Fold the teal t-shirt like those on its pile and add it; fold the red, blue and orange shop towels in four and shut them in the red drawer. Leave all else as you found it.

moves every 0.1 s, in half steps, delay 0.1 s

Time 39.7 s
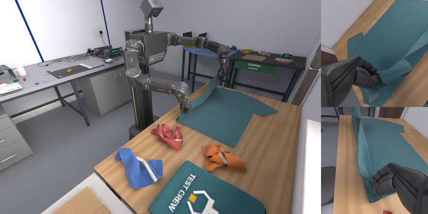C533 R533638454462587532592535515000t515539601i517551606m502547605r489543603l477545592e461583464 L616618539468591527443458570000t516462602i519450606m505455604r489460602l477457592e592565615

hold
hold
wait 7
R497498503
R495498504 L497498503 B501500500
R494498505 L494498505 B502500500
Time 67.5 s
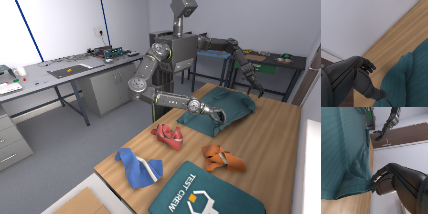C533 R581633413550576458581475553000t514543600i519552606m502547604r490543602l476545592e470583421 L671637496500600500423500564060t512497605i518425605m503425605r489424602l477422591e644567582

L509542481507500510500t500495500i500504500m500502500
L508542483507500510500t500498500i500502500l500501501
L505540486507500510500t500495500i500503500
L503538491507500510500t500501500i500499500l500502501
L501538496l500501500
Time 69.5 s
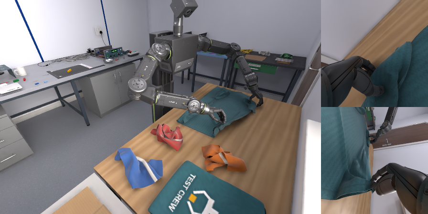C533 R581633412550576458581475553000t514543600i519552606m502547604r490543602l476545592e470583421 L673654492492599507423489563039t513485604i518436605m503432605r489436602l477435592e645574570

L503500497497500497500t501485496i500509498m500506499r500504500l500504500
L503500497i500507499m500506500r500504500l500505500
L503500497t500494499i500505500m500505500r500505500l500505500
Lt500496500i500504500m500504500r500504500l500504500
L503500500499500499500t500496499i500504499m500504499r500504500l500504500
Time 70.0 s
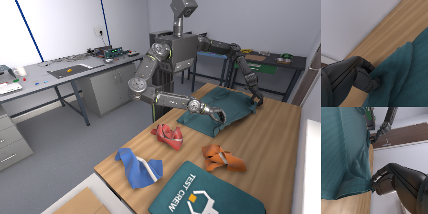C533 R581633412550576458581475553000t514543600i519552606m502547604r490543602l476545592e470583421 L674654491493600506423491564008t514466600i518448603m503442604r489443602l477442592e645574570

L503500500t500495499i500504499m500504499r500504500l500504500
L503500500i499505499m500504499r500504500l500504500
L501500499499500499500t500495499m500503500
Lt500494498i500506499r500502500l500502500
L500500500499500499500m500503500r500502500l500502500
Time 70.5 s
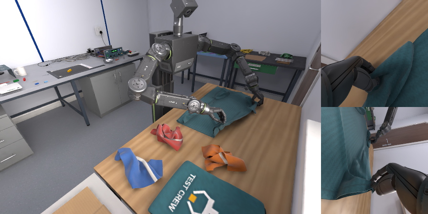C533 R581633412550576458581475553000t514543600i519552606m502547604r490543602l476545592e470583421 L675655490494600505423492564003t514464601i517450604m503447604r489449602l477448592e645575569

Lt501493497i500507498r500502500l500502500
Lt501493498r500502500l500502500
Lt500496499i499505499r500502500
Lt500492497i499507498m500503499l500501500
Lr500502500l500501500
Lt501491496i500508497m500503499l500501500
hold
Ll500501500
hold
Lm501503499
Lt501490496
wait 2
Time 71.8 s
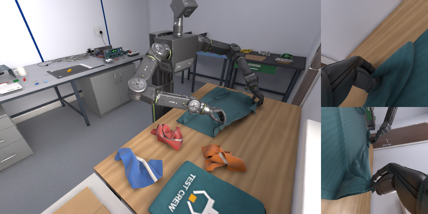C533 R581633412550576458581475553000t514543600i519552606m502547604r490543602l476545592e470583421 L675655490494600505423493564001t514464602i518451605m504449604r489454602l477452592e645575569

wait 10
L496482502494500492500
L493466504488500483500
L490452507484500479500
L489450509482500478500
L488450510481500479500
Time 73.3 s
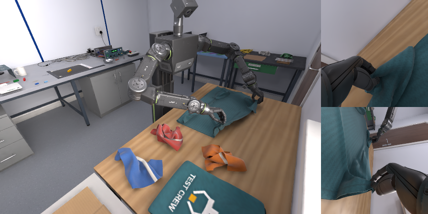C533 R581633413550576458581475553000t514543600i519552606m502547604r490543602l476545592e470583421 L674648491505600497423505564001t514464602i518451605m504449604r489454602l477452592e645574576

L486452512481500479500
L484454515481500479500e492488541
L482456516482500478500
L478458518482500478500
L472460521482500478500
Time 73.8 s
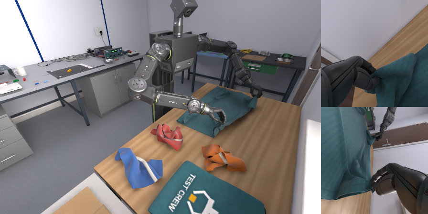C533 R581633412550576458581475553000t514543600i519552606m502547604r490543602l476545592e470583421 L672639493520597484426526562001t514464602i518451605m504449604r489454602l477452592e643572585

L468462525481500477500r500501500
L466462528481500477500
L463464531479500478500
L460464534479500478500
L459466535481500477500
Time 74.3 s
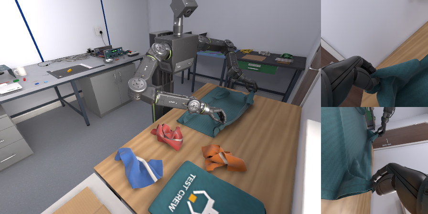C533 R581633413550576458581475553000t514543600i519552606m502547604r490543602l476545592e470583421 L666631498534590472431544557001t514463602i518451605m504449604r489455602l477452592e640571592

L459470535482500478500
L470480527
L482490513493500493500
hold
L499498501
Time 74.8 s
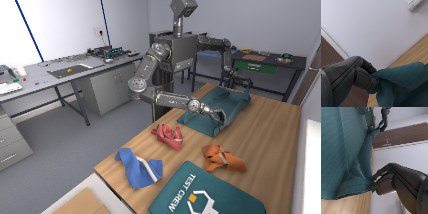C533 R581633413550576458581475553000t514543600i519552606m502547604r490543602l476545592e470583421 L660626503544582463437557552001t514463602i518451605m504449604r489455602l477452592e637570598

hold
hold
hold
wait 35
R490502507499500499500 L484500515498500496500
R482504513497500497500 L468500528494500492500
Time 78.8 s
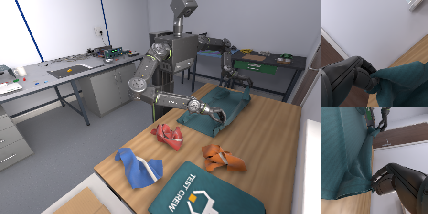C533 R581633413550575458581475553000t514543600i519552606m502547604r490543602l476545592e470583421 L660626503544582463437558552001t514463602i518451605m504449604r489455602l477452592e637570599

R477506519496500496500 L457500537491500489500
R474508519497500494500 L455500537490502488500
R477510519497500494500 L456502535490500488500
R478512518497500494500 L459504533491500489500
R479514516496500496500 L461504532490500490500i499509497
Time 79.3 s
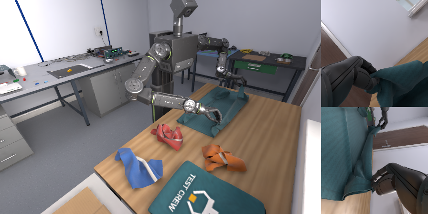C533 R577635416553573456580474554000t514543600i519552606m502547604r490543602l476545592e464586424 L651626511551575458442566548001t514463602i518450605m504449604r489455602l477452592e634570603

R478514515496500496500 L463502531490500490500
R479514513 L464504530493500493500m500504499
R482514513 L467508527497500494500
R485516513 L468516525498500496500l500501500
R485518513 L471522525
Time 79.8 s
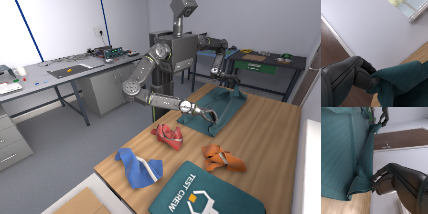C533 R573638419554571455580474554000t514543600i519552606m502547604r490543602l476545592e461589427 L644627516555570455446571545001t514463602i517450605m504450604r489455602l477452592e633571604

R485520510 L471528525499500499500i500510497
R485522510 L473534524499500499500
R485522510 L472538521e487532505
R486522509 L475542521499500499500t501490496e479540511
R486524509 L475546521499500499500r500501500e475542515
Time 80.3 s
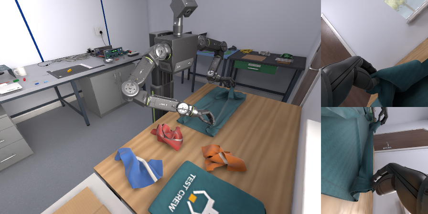C533 R570643421554571455580473554000t514543600i519552606m502547604r490543602l476545592e458591430 L638635521556569454447572544001t514464602i518451606m504450605r489455602l477453592e631577605

R488524508 L478544521e475540512
L484532515499500499500m500504499
R494510503
hold
Lt501489496l500501500
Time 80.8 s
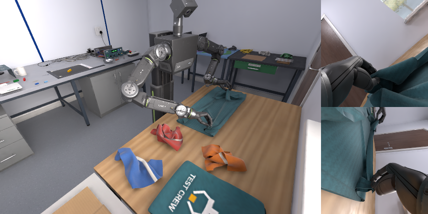C533 R568646422554571455580474554000t514543600i519552606m502547604r490543602l476545592e458593431 L635641524556568453447573543001t514464602i518451606m503450605r489456602l477453592e628582606

hold
Li499510496
Li499511496m500504498r500501500
hold
Lt501489495i500511496
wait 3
R493500504 L495502506503502503500
R488502508501500501500 L488504510506504505500
R485504510 L484506515509506508500
R483506509503500503500 L482508516509506508500e496484513
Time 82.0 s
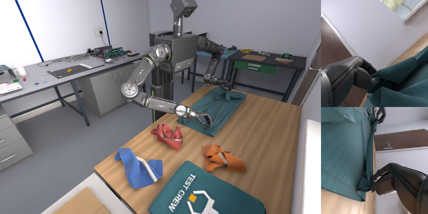C533 R568646422554571455580474554000t514543600i519552606m502547604r490543602l476545592e457593432 L635642524555570454447572545000t514463602i518450606m503450605r489456602l477454592e628581607

R482506511 L482508516507506510500e493486513
R483506512503500503500 L481508515507506510500
R483506512 L481508515507506510500
R483506512502500504500 L482508516510506510500
R482506511 L484508515509506511500
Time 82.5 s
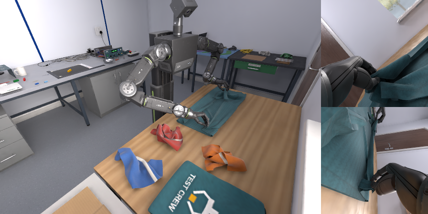C533 R564648425553573456580474554000t514543600i519552606m502547604r490543602l476545592e455592433 L631644528548576456444565551000t514463602i518450606m503450605r489456602l477454592e627578609

R482506511503500503500 L484508515507506510500
L488504510506504505500
hold
L497500503501500501500
hold
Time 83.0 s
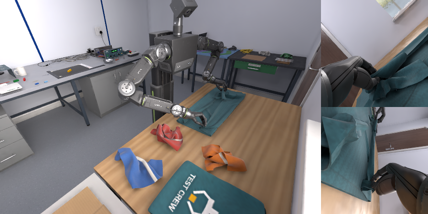C533 R561649426552574457581475553000t514543600i519552606m502547604r490543602l476545592e453591434 L628645530542581459443559557000t514463602i518450606m503450605r489456602l477454592e627575610

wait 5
Rt504525483i498475489m502490496 Lt500490496i499510496
Rt501511494i498484494m502495498r500503500l500503500 L496498502t499498499i500505498m500501499r500496500l500497500
R497498503501500501500t499491503i499496498m501503500r500508500l501506500 Lt499507501i500500499m500498500r500492500l499494500
Rt499486504i500498499m501503501r500507500 Lt499509502i500498500r500492500l500494500
R496496504500500503500t499479504i500503499m501508501r500508500l500508500 L499498501501500501500t499513502i500493500m500494501r500492500l500493500
R496496504500500503500t499487503i500502500m501503501r500503500l500504500 L499496501t499508501i500495500m500497500r500496500
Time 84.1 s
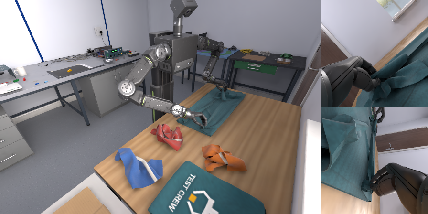C533 R561649426551575458581475553004t513533603i517550605m503549605r490550602l477550592e453591433 L628645530542581459442559557009t513471604i517449605m503449605r489449602l477448592e627575610

R496496504501500501500t500491501i500506500m501506500r500507500l500507500 Lt500508500i500493500m500494500r500494500l500492500
R494498503501500501500t500499500i500502500m500502500r500503500l500503500 L499496501t500502500i500498500m500498500r500497500l500496500
R493496504501500501500t500495499i500507500m500507499r500507500l500508500 L499496501t500506500i500494500m500494500r500493500l500493500
R493496504503500503500t500500499i500501500m500501499r500501500l500502500 L500494500t500502500i500498500m500497500r500497500l500497500
R493492507506500505500t500494500i500506500m500506500r500506500l500506500 L501488499500504500500t500506500i500494500m500494500r500494500l500494500
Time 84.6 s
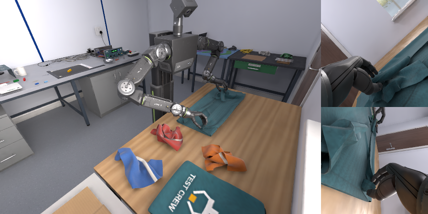C533 R560648427550576459581476553024t512521605i517558605m504558605r490558602l477560592e453590433 L628645530541582459442558557027t513480604i517441605m503441605r489440602l477439592e627574610

R489488509509500511500t500498500i500502500m500502500r500502500l500502500 L506480497499506499500t500502500i500498500m500498500r500498500l500498500
R485480513512500514500t500492500i500507500m500507500r500508500l500507500 L512470492499510499500t500506500i500495500m500495500r500495500l500495500
R479474516512500514500t500498500i500502500m500502500r500502500l500502500 L518462487497510497500t500502500i500498500m500498500r500498500l500498500
R478470518512500514500t500493500i500506500m500507500r500506500l500506500 L522460482497510497500t500505500i500495500m500495500r500495500l500495500
R478470518513500515500t500498500i500502500m500502500r500502500l500502500 L526462478497510497500t500502500i500498500m500498500r500498500l500498500
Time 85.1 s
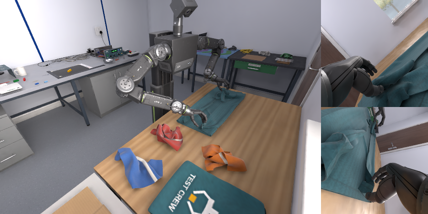C533 R558645429543583464583479551035t512515604i518563605m504563605r489564602l477565592e452583430 L630639528540581457445559560038t512486604i517436605m503436605r489435602l477434592e628568611

R478468518516502518500t500494500i500506500m500505500r500505500l500505500 L531468469503512503500t500505500i500495500m500495500r500495500l500495500
R478468515518506519500t500498500i500502500m500502500r500502500l500502500 L538474459512516508500t500502500i500498500m500498500r500498500l500498500
R478466509520510519500t500496500i500504500m500504500r500504500l500504500 L542478446517518511500t500505500i500496500m500496500r500496500l501498500
R476464508522512520500i500502500m500502500r500502500l500502500 L546478436519520512500t500502500i500498500m500498500r500498500l500499500
R475462504522512520500t500496500i500504500m500503500r500504500l500503500 L547478426517520514500t500504500i500496500m500496500r500496500l501498500
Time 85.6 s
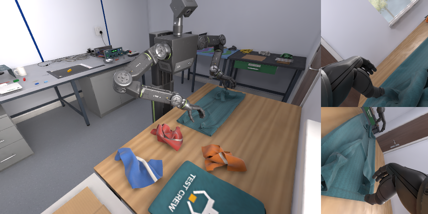C533 R553639433531591473588484546047t512510604i518569605m503569605r489569602l476572592e450575428 L638634520532585458450553569049t512491604i518430605m503430605r489430602l477429592e630562610

R472462501522512520500t500498500i500502500r500502500 L547478421519520515500t500502500i500498500m500498500r500498500l500497500
R467460497522512520500t500497500i500503500m500503500r500503500l500502499 L545476416520520513500t500503500i500497500m500497500r500497500l500497500
R466458496522512520500m500503500 L544474415522520512500l500499500
R466456493520512519500t500497500i500502500m500503500r500503500l500502499 L539472411523520513500t500503500i500498500m500498500r500498500l500498499
R464456491520512519500i500502500l500504499 L536470405524520512500i500498500m500498500r500498500
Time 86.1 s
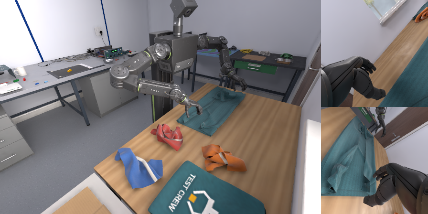C533 R547632433516598485593491536054t512506605i518573605m503573605r489573602l477573592e448569428 L647631505519593468455538581055t512494604i518426605m503427605r489426602l477425592e632567606

R463454487522512520500t500498500i500502500m500502500r500502500l500505498 L533468400526520513500l500498499
R463456487520512519500i500502500 L529470401524520512500
R473468491515508514500 L517476429517516508500
hold
R494494500503502503500
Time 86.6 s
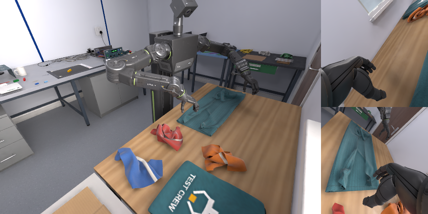C533 R539623430501600499596499527059t512504605i518575605m503575605r489575602l478575592e445561430 L654625484507598483465518592059t512496604i518425605m503425605r489424602l477423591e640576588

L499498501500500500500
hold
hold
L499500501 B496499497
B486495489
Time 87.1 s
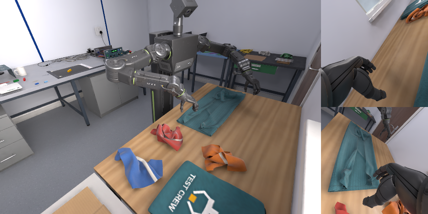C533 R538622430500600500596500526059t512504605i518576605m503575605r489575602l478575592e444561430 L654625484506598484466517592059t512496604i518425605m503425605r489424602l477423591e640577587

B472491477
B459487467
B450485460
B446484457
B448484458
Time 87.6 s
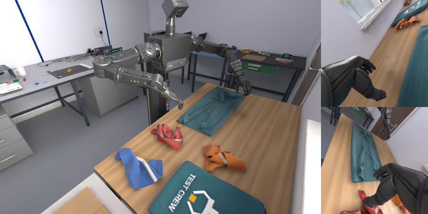C533 R513622438500600500598500517059t512504605i518576605m503575605r489576602l478575592e420561447 L633625481505598483475518595059t512496604i518425605m503425605r489424602l477423591e630576585

B454486463
B465489472
B479493483
hold
hold
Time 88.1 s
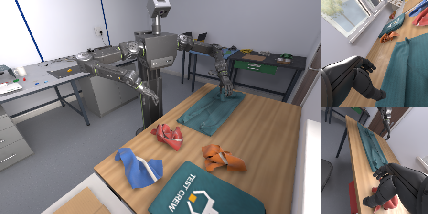C533 R481622452501600500600499505059t512504605i518576605m503575605r489576602l478575592e390562471 L605624480503598482486518597059t512496604i518425605m503425605r489424602l477423591e615577583

hold
hold
hold
hold
hold
